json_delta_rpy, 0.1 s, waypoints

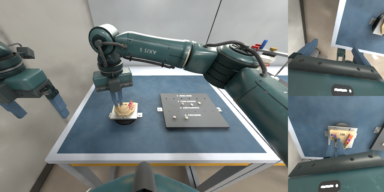R 408 96 75, -1 0 -100, 30 -95 -1, 8. L 311 277 124, 0 0 -100, 0 -100 0, 110. Base. Head 0 40. Camera 114 0 349, 77 0 -64, 0 -100 0

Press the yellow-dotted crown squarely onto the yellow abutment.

{"right": {"position": {"x": -0.1, "y": 0.0, "z": -3.1}, "rotation": {"roll": 0.2, "pitch": 0.0, "yaw": 0.8}, "grip": 0.00}, "left": {"position": {"x": 0.3, "y": 0.3, "z": -0.4}}, "base": {"forward": -0.1, "left": 0.1, "turn_left": 0.0}, "head": {"pan": 0.2, "tilt": 0.0}}
